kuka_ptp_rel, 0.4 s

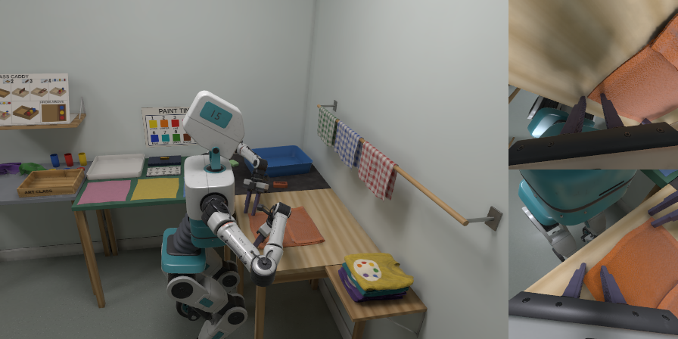R joints 59 63 -58 135 -73 87 117, 250 -146 18, -27 39 -88, 75 66 6, 35. L joints 86 58 -87 134 110 -73 120, 252 108 18, -28 -39 -88, 74 -66 6, 35. Torso joints 208. Base. Camera -33 -1416 1024, 18 88 -44, 98 -18 2

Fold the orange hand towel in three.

R: PTP_REL {A1 0.22, A2 -0.66, A3 -0.04, A4 -0.02, A5 -0.87, A6 -0.52, A7 1.12}
R: GRIP(22.5)
L: PTP_REL {A1 -0.10, A2 -0.05, A3 0.17, A4 0.17, A5 -1.01, A6 1.05, A7 0.71}
L: GRIP(21.4)
